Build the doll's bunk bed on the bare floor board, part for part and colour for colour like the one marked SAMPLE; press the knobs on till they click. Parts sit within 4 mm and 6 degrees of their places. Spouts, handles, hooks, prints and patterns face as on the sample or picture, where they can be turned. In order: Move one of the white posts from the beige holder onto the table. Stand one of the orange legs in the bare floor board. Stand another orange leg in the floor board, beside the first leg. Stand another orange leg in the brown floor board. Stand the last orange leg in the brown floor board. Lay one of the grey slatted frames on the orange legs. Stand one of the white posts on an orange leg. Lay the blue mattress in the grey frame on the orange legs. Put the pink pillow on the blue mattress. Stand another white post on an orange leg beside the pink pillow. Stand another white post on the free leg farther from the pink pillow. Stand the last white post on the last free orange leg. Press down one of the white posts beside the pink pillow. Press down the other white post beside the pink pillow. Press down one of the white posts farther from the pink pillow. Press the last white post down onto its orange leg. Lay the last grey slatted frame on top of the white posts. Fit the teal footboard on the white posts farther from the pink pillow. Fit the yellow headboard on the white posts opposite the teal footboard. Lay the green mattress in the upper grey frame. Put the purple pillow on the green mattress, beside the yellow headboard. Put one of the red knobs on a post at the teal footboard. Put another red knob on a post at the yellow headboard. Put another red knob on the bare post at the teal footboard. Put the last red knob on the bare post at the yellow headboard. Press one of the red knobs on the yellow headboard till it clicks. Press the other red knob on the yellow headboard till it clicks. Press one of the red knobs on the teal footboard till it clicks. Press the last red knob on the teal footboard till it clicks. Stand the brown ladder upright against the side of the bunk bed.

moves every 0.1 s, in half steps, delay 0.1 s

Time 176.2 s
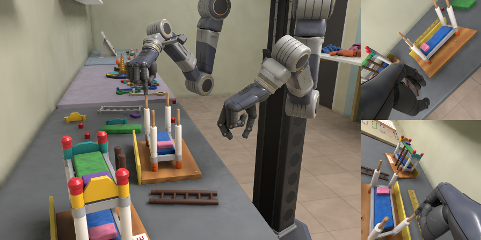C518 R471556490498597477457479412000t521544580i517547624m506543575r490540566l478539560e518566566 L536574441500600500600500498025t515473624i523433626m507433625r490460566l479461559e595567488

R503484500
hold
hold
hold
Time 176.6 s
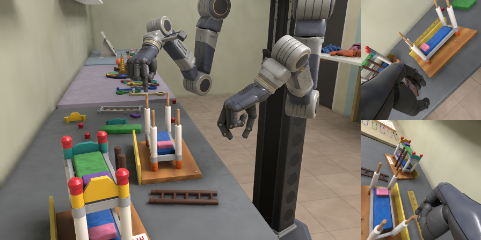C518 R471554490498597477457479412000t521544580i517548625m506543575r490540566l478539560e517566565 L536574441500600500600500498025t515473624i523433626m507433625r490460566l479461559e595567488

R515496505
R532492509
R559490514498498499500
R575492517
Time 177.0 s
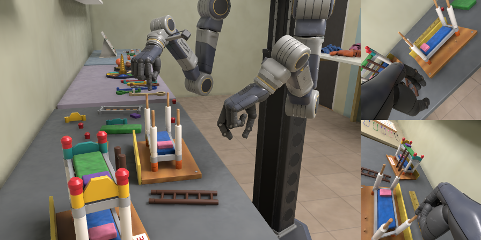C518 R478553492499597477457479412000t521545580i517548625m506543575r490540566l478539560e520566566 L536574441500600500600500498025t515473624i523433626m507433625r490460566l479461559e595567488

R563498515
R542502510
R520504504
R507504501
